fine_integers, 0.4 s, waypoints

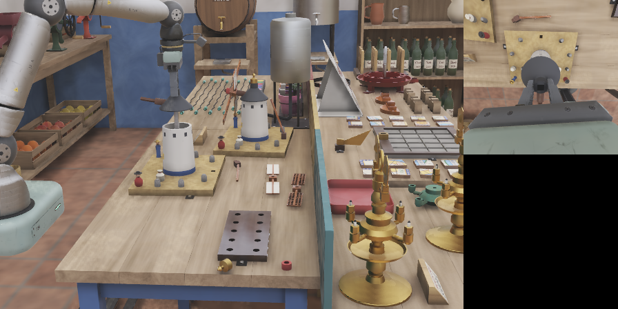R 442 358 271, 0 0 -100, 11 -99 0, 27. Base. Camera 795 -1416 647, -10 95 -31, 99 10 -3
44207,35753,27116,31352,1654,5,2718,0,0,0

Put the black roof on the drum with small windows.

44208,35750,26264,31350,1655,0,14,-8,3,1
